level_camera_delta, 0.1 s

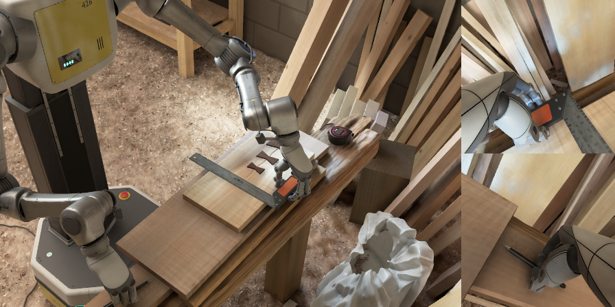R -249 1115 697, 0 100 0, 64 0 -77, 0, tips 18 43 122, 19 62 123, 7 47 77, -11 44 69. L 163 1065 1007, -25 97 3, -76 -22 61, 36, tips 14 -25 134, 26 -77 135, 7 -77 136, -11 -46 60. Base. Camera 1893, 1 68 74, 100 -1 0

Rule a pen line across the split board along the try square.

R499493501503500497501t501506498i501495498m500500499r500500498 L499505501500500500485t501472492i499515496m499515495r500501501 B500500500
